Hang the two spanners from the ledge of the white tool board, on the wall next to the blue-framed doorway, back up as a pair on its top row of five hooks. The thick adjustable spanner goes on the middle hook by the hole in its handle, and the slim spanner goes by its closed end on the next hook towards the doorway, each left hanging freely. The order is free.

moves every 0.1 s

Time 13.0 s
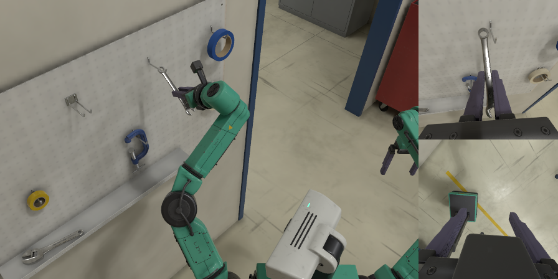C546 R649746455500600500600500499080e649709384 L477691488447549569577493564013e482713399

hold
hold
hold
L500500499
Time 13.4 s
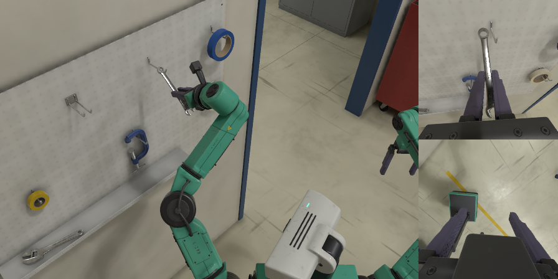C546 R648746455500600500600500499080e649709384 L477691488447548569577493564013e482713399

L499500500
hold
hold
hold
L504501504
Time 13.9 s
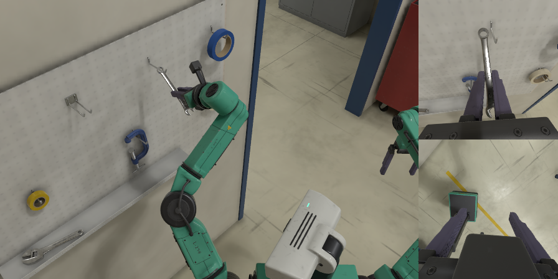C546 R648746455500600500600500499080e649709384 L476691488447548569577493564013e482714399

L509502511501499500500
L511503514
L509504513
L504506508
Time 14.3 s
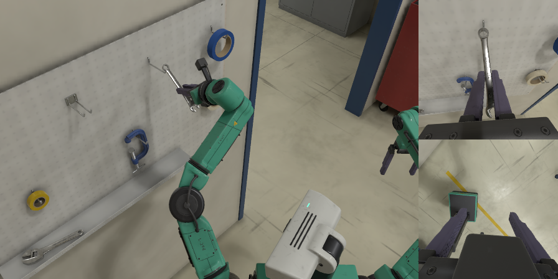C546 R648746455500600500600500499080e649709384 L480693493446548569576493564013e487713403

L499508503
L496508500
L496507499
L497504499
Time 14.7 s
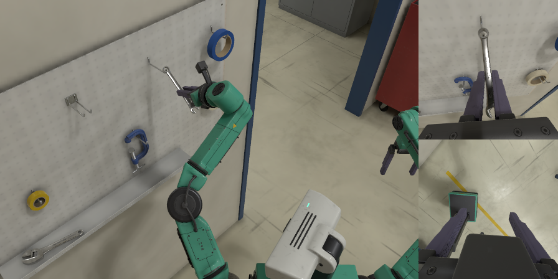C546 R648745455500600500600500499080e649709384 L480697496446548569576492564013e485715403

hold
hold
hold
L500499498
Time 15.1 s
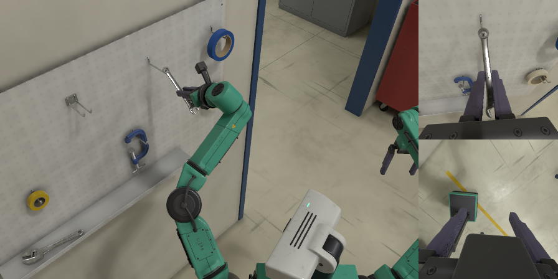C546 R648746455500600500600500499080e649709384 L480697496446548569576493564013e485716403

hold
L499499497
L499499497
hold
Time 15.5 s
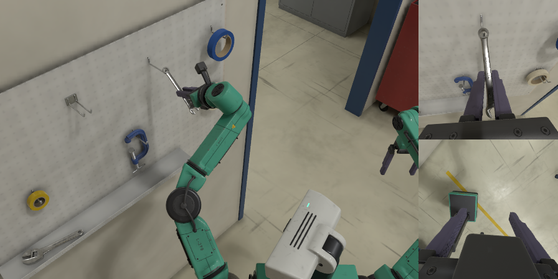C546 R648746455500600500600500499080e649709384 L480697496446548569576493564013e485716403

hold
L498503501503499503500
L496508503506499506500
L493511505509500508500
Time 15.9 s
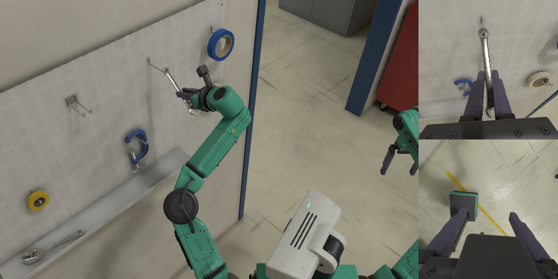C546 R649746455500600500600500499080e649709384 L479699497443542571576493565013e482718403

L491512506511501510500e477515494
L491512506512500512500e480515494
L492510506512500512500
L492508507512501512500
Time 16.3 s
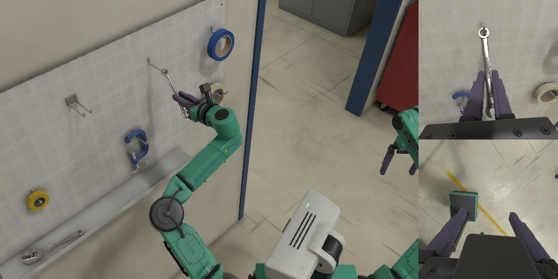C546 R648746455500600500600500499080e649709384 L475704500438519576577495563013e472725400

L491507507512500512500
L490507508512500512500
L489505510512501512500
L488504510512501513500
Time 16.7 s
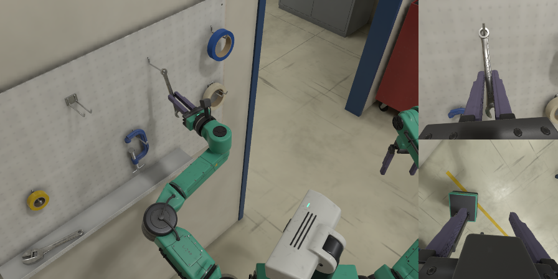C546 R648746455500600500600500499080e649709384 L471707504438493578578498562013e468732399

L487503510512500513500
L487503511512500512500
L487503511511500511500
L488504510509500509500
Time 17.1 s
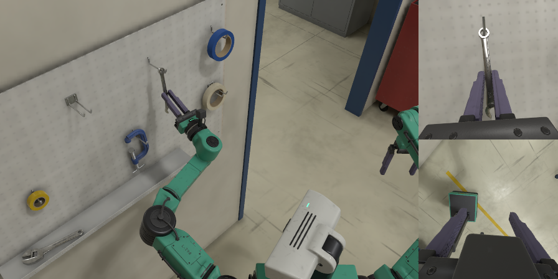C546 R648746455500600500600500499080e649709384 L465709510441469574578502563013e467737400

L490503509507501508523
L494500504504501505500
hold
hold
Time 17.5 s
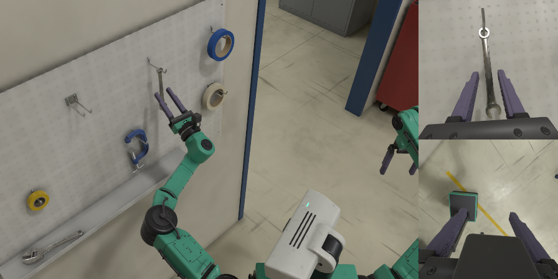C546 R648746455500600500600500499080e649709384 L462710513444460573578504562036e467739402

L501499498
hold
hold
hold
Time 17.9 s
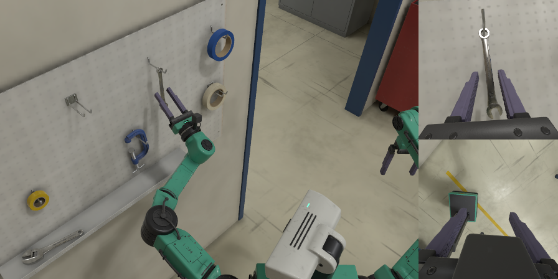C546 R648746455500600500600500499080e649709384 L462710513444460573578504562036e467739402

hold
hold
hold
hold
L501498498
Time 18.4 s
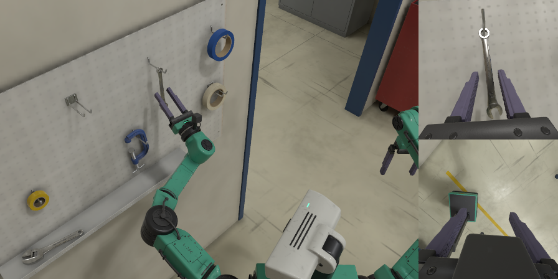C546 R648746455500600500600500499080e649709384 L462710513444460573578504562036e467739402

hold
hold
hold
L510505489
L519512478
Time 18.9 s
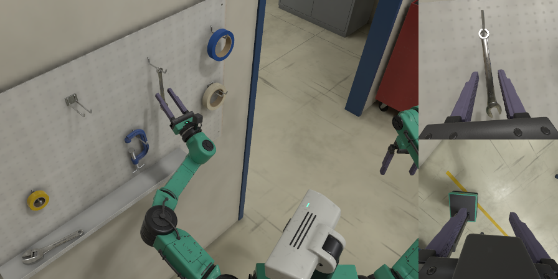C546 R648746455500600500600500499080e649709384 L463710512444460573578504562036e466739401

L518520469499501500500e488504487
L512527465496502499500
L500534465493503499500
L489539468491504499500
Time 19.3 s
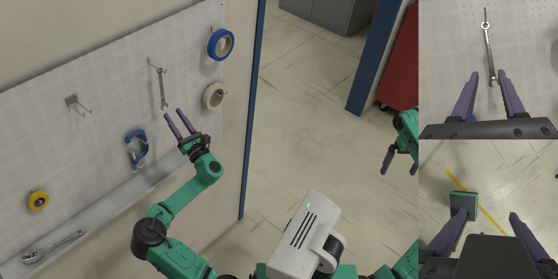C546 R649746455500600500600500499080e649709384 L470723498447465577581507559036e459743391

L484541469490504498500
L483542469490504498500
L483540469490505498500
L482539468489505498497
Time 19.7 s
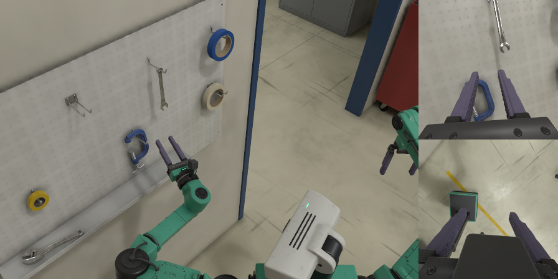C546 R648746455500600500600500499080e649709384 L462741484452479585585513551036e451752372

L480537467489505497500
L477534466488505497495
L474531465487505496500
L472529465487505495496
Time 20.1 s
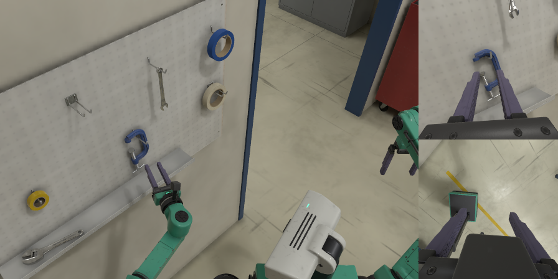C546 R648746455500600500600500499080e649709384 L454755472457495590589517543031e451761347

L470526465487505495500
L469523465487505495496
L468521464487505494500
L466519464487505494495
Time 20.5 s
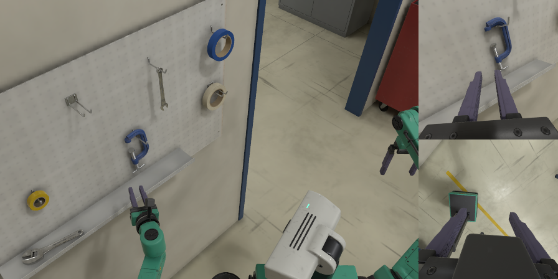C546 R648746455500600500600500499080e649709385 L439768454466519592594517531023e460758326

L465516464487505494500
L465514464487505493495
L465513465487504493500
L465512465486504494496
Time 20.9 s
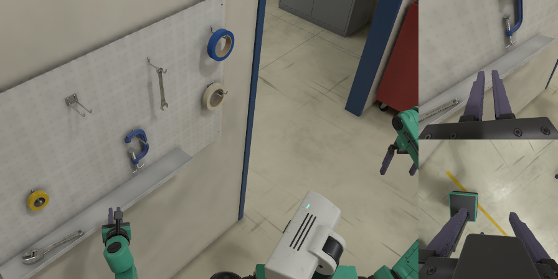C546 R648746455500600500600500499080e649709385 L423775438476540588597512521013e467735320

L464511464486505493500
L464511464486505493500
L464512464486504493500
L464514466487504493492
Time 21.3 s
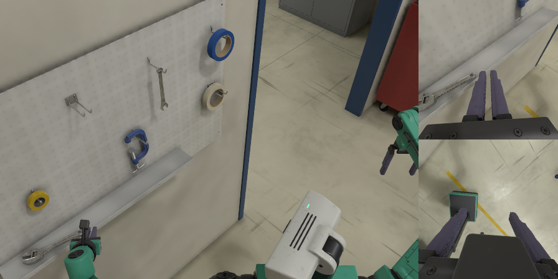C546 R648746455500600500600500499080e649709385 L407780423487560579599505513008e468719331

L463517480489504494500e480502538
L463519496491503496500
L470518512495501498500
L480515520498500500500
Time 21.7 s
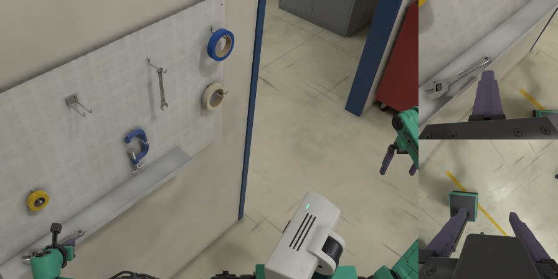C546 R648745455500600500600500499080e649709385 L391788420496571571600499507000e458724347

L491508514
hold
L502497498
hold
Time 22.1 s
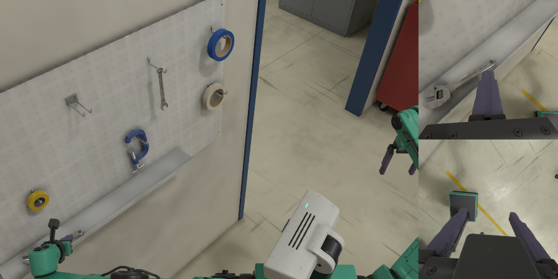C546 R648746455500600500600500499080e649709384 L389790424495571570600500507000e456727350

hold
R500502500
R500506500e500506500 L500499501e501503501
R501510499e499511500 Le502506501
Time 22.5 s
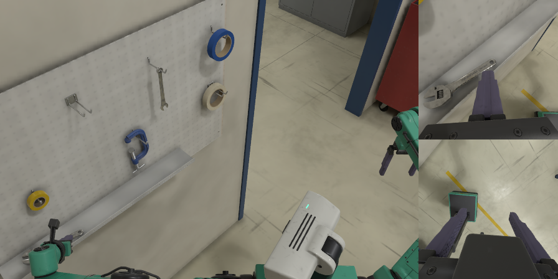C546 R648747455500600500600500499080e649710384 L388790424495571570600500508000e456728351

R502513498e499514500 Le503509501
R502515498e500516501 Le503510501
R501517498e500518501 L501497498e503511501
R501518499e499519501 Le503513502
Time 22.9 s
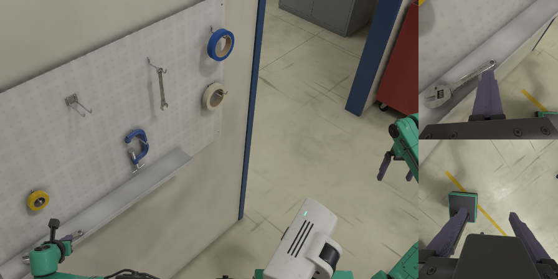C546 R648753455500600500600500499080e649717384 L388790424494571570600500508000e457732351

R501517499e499518501 Le503513502
R501516499e500517500 L501499499e503512502
R501514499e500514500 Le502510502
R501510498e500511500 L501499499e501508502
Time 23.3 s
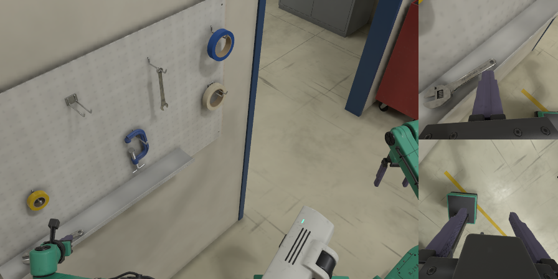C546 R648761455500600500600500499080e649725384 L388790424495571570600500508000e458737351

R501506498e500507500 Le501506501
hold
hold
R501500499
hold
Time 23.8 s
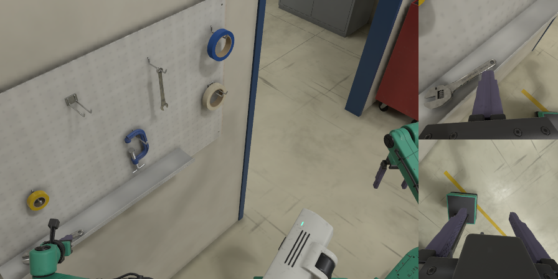C546 R648763455500600500600500499080e649727384 L388790424495571570600500508000e459738352

hold
L498506508
L494514516
L491518521
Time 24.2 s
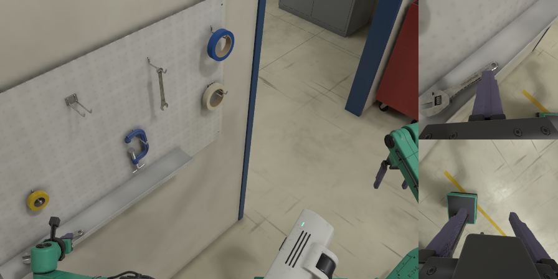C546 R648763455500600500600500499080e649727384 L386795429495571570600500507000e456742355

L491519521
L494518515
L497516507
L499513502
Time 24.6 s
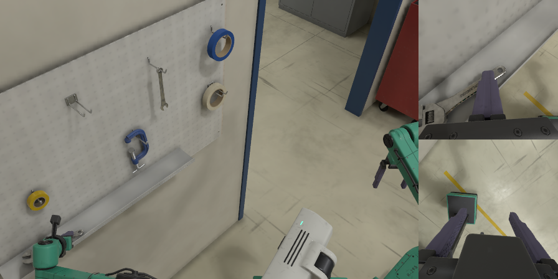C546 R648763455500600500600500499080e649727384 L384802435495571570600499508000e453750360

L502511501
L507507506
L514506514
L519506522
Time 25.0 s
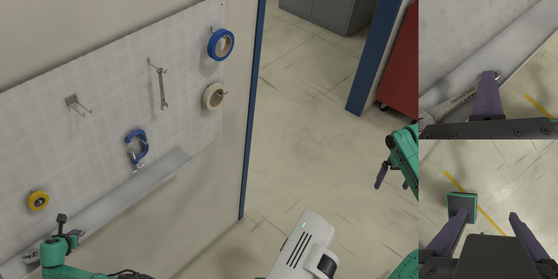C546 R649763455500600500600500499080e649727384 L387804439494570571600500508000e453750360

L521505526
L522505527
L523504527
L523498527e504491509
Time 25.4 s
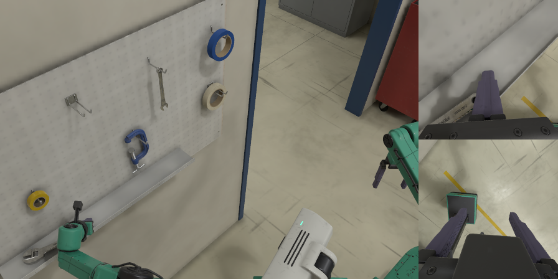C546 R648763455500600500600500499080e649727385 L397806452494571570600500508000e454746362

L502498498500500500510
L492500487500500500505
R500499498
L500499498
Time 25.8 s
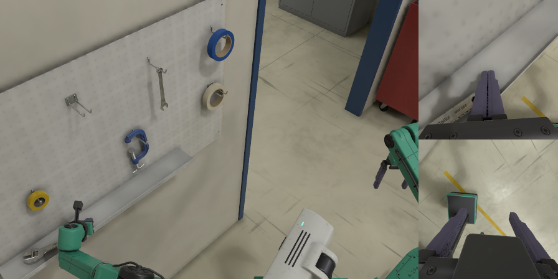C546 R648763455500600500600500498080e649727384 L396806450494571570600500508000e454746362

hold
hold
R502500499 L503491497
R502500498 L504479493
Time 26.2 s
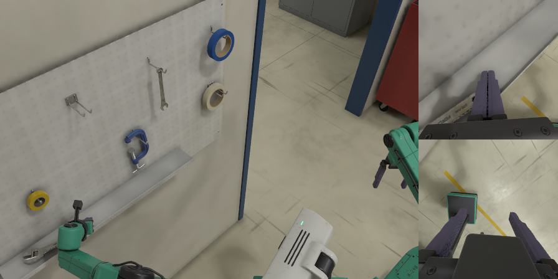C546 R648763455500600500600500499080e649727385 L396804450494571570600500508000e455745362

L495477484502496501500
L480482473504490501500
L468490465506487501500
L463496463506485501500
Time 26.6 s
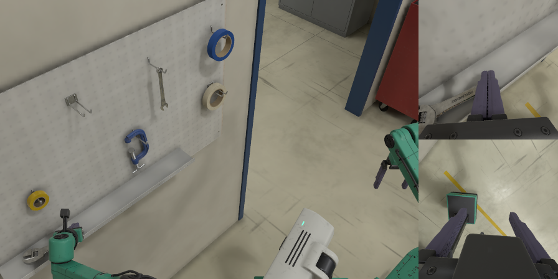C546 R648763455500600500600500499080e649727384 L388797440484567573598500521000e456742354

L459498464506484502500
L457498465505484502500
L457499467504484502500
L456499469504484502500
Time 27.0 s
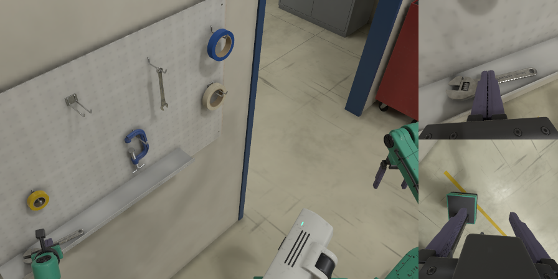C546 R648763455500600500600500499080e649727385 L369797424466561572590500543000e455746349

L453498470503484502500
L452498471502484502500
L458503476502485502500
L467509483501488502500
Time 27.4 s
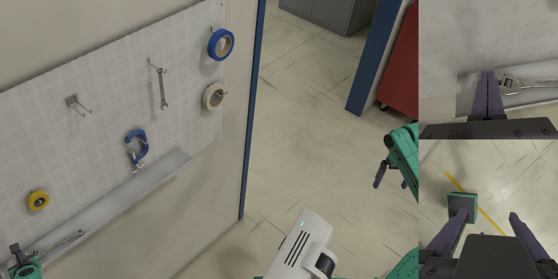C546 R648763455500600500600500499080e649727385 L348798411448556564577499564000e451756354

L480514490500493502500
L493518497500497501500
L499514500
hold
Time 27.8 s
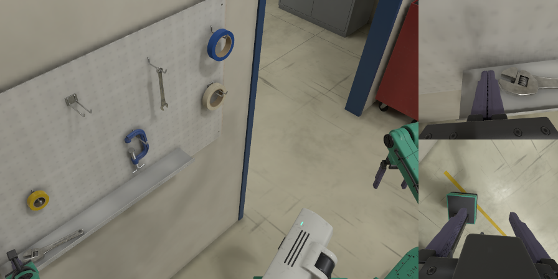C546 R648763455500600500600500499080e649727385 L344805410445556562574500567000e450764358

hold
hold
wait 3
L502499499
hold
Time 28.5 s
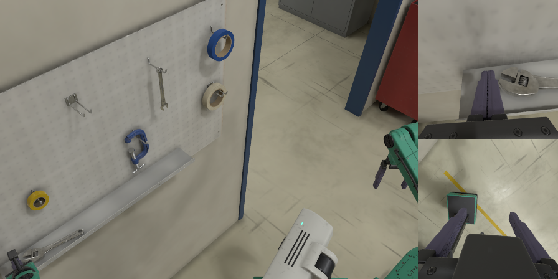C546 R648763455500600500600500499080e649727385 L344805410444556561574500567000e450764358

hold
hold
L507499504500502500500
L514499508500504500500
